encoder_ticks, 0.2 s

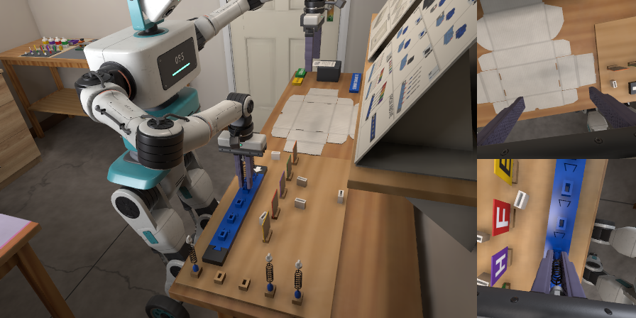R joints 88 32 -101 117 -97 81 -6, 366 -97 59, 0 -1 -100, -100 -4 0, 15. L joints 123 58 -108 90 -73 101 -149, 466 362 284, 0 0 -100, 0 -100 0, 128. Torso joints 361. Base. Camera 692 -838 700, -35 75 -56, 93 37 -8
3046,2409,904,3376,941,2968,1976,15,3450,2710,825,3067,1218,3199,347,128,361,0,0,2048

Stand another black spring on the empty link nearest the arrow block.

3040,2408,899,3373,933,2963,1976,0,3450,2710,825,3067,1218,3199,347,128,361,0,0,2048
